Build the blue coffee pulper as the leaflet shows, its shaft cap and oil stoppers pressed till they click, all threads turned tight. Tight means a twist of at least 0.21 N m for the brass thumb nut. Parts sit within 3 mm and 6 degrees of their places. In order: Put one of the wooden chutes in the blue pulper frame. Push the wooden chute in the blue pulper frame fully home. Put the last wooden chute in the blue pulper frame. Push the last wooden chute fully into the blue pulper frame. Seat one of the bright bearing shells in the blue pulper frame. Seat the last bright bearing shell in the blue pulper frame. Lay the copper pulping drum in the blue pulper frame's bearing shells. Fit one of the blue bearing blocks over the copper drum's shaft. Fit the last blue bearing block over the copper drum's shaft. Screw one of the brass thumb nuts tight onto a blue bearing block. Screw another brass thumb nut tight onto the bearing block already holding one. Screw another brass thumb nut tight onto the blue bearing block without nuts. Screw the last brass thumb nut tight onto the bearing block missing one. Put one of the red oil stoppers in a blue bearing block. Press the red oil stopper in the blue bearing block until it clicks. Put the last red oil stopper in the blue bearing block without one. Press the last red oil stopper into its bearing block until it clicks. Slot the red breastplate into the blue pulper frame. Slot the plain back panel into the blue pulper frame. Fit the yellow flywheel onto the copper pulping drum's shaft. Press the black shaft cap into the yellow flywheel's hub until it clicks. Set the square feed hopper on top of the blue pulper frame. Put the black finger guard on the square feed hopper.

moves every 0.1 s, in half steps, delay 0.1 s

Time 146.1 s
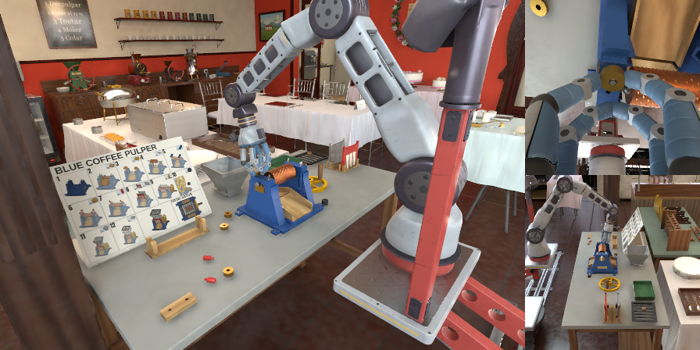C522 R494589489521597484561500580019t517483646i518518646m482505642r482495642e544480448

hold
hold
R500498500500516500500
R498498499500532500500
R497500497500542500500
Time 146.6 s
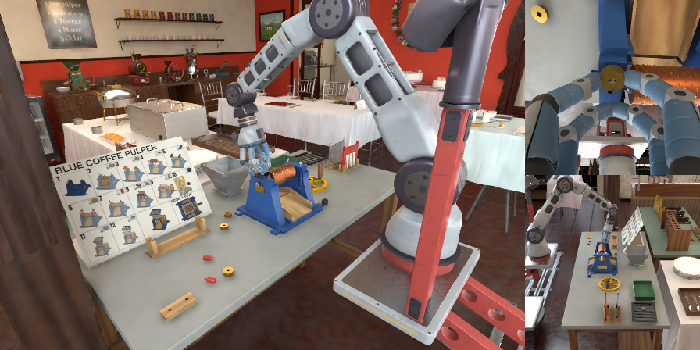C522 R494589489520596483565500576019t517483646i518518646m482505642r482495642e544480448

R497500497502540501500t502531484i499459476
R498498499502528501500i499459476
Ri498459476
Ri498459476
Rt502531483i498459476
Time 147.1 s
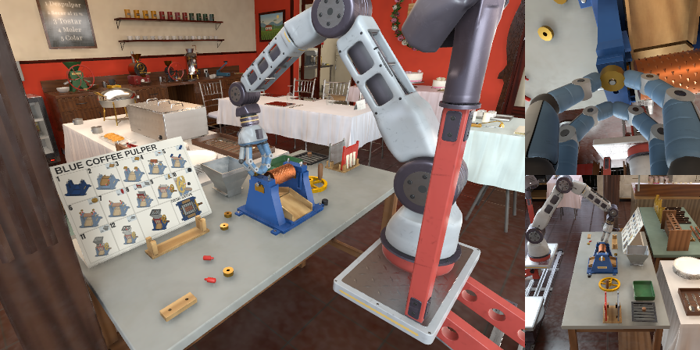C522 R493589488514597479582501557019t517483647i518518646m482505642r482495642e545480448

Ri498459476
R500498500501498498500t501517493i499477491m500485492r500515492
R500494500500492497500t500500501i500499500m500499500r500501500
R500494500500492497500t500499500i500501500m500501500r500499500
R500496500500496500500
Rt500500499i500500499m500500499r500500499
Rt500500499i500500499m500500499r500500499
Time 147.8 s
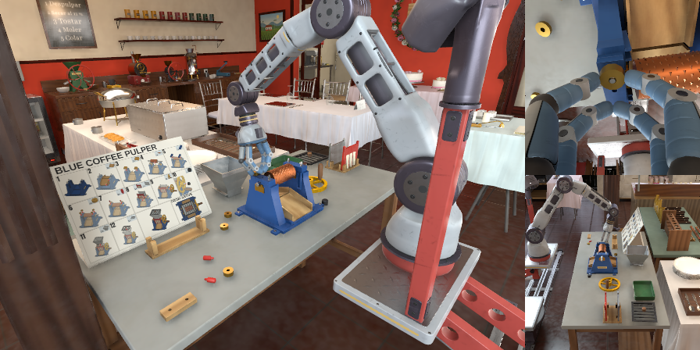C522 R494589488517596479579500561024t517480647i518520647m482507643r482493643e545480448

Rt500496499i500504499m500504500r500496500
Rt501492500i500507500m500513503r500487503
Rt501493500m500514504r500485504
Rt501498500i500503500m500513503r500487503
Rt501501500i500500501m500508502r500492502
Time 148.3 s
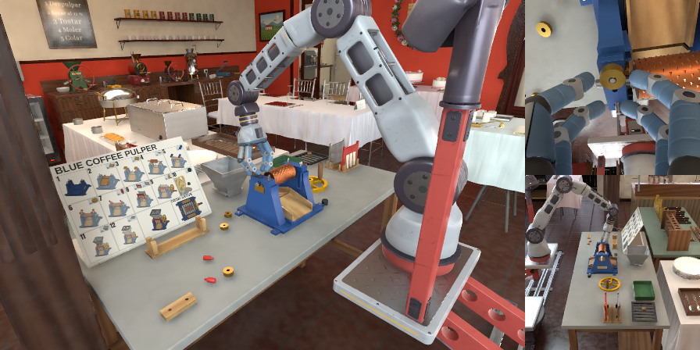C522 R494589488516597480579500561037t517473647i518526646m482519645r482481645e545480448

Ri500498500
hold
R500496500t500499500i500499500m500502500r500497500
R498478499500496500500t500499500i500501500m500502500r500498500
R491458495500490503500i500501500
R469454485502468507500
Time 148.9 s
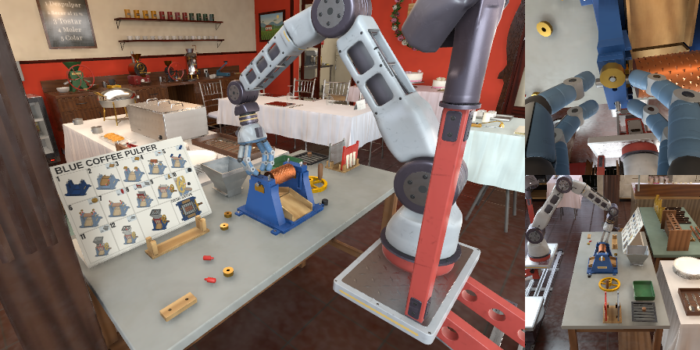C522 R493587488516597480579500562035t518474647i518525646m482525646r482475646e545480448

R444464473502446510500
R429480464504430511500
R428490462504424511500
R432510466505422509500
R441528471505422507500
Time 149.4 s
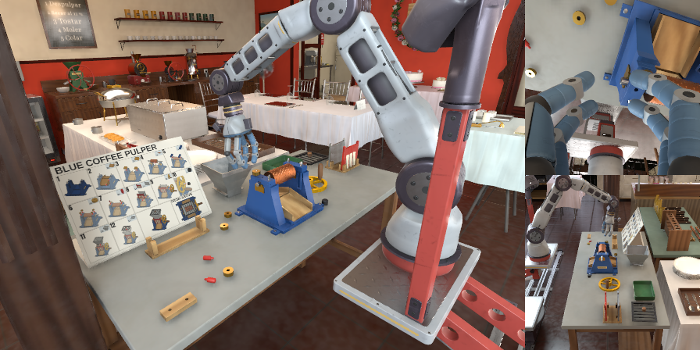C522 R481579482516598490543502590036t518474647i518526646m482526646r482474646e542478441

R455548476505422504500
R464562481505422504500
R471574485504422501500
R476578486506422499500
R480582486507422495500
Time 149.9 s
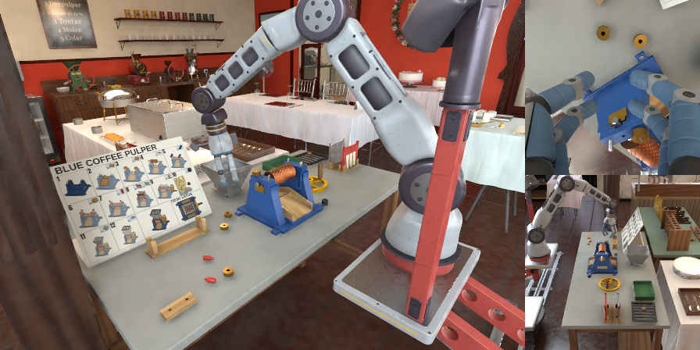C522 R469592476515599504476499597036t518474647i518526646m482526646r482474646e533483437

R480582486505422494500
R480580489506426492500
R483570489506434492500
R486554492506450492500
R491538495502464494500
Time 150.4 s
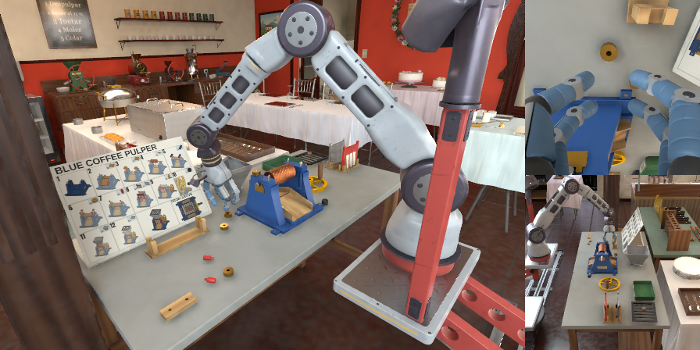C522 R464612474513597519422498563036t518474647i518526646m482526646r482474646e523490435

R497520497501480496500
hold
R498500499
hold
R500500500
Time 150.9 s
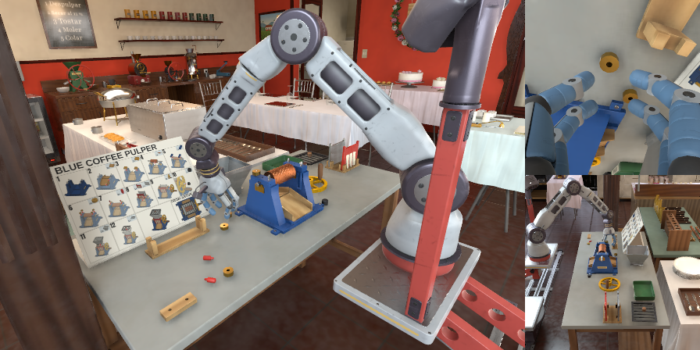C522 R463617473513597522413500549036t518474647i518526646m482526646r482474646e520492435

R502506501500498500500
R504518501500494503500
R506528502500490503500
R506532502500488500500
R503534505500490500500
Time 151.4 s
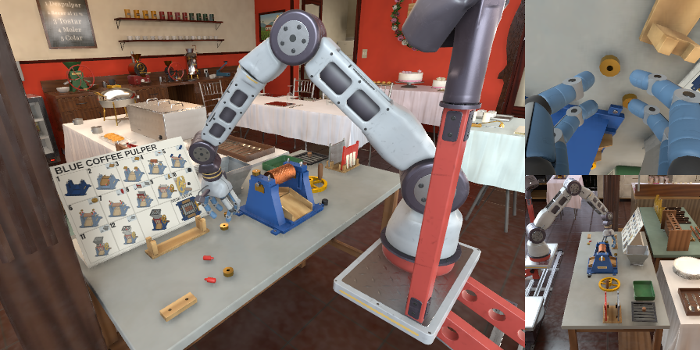C522 R464620474511597523411499545036t518474647i518526646m482526646r482474646e520493435

R505536507
R505532507
R502530507
R502522507
hold
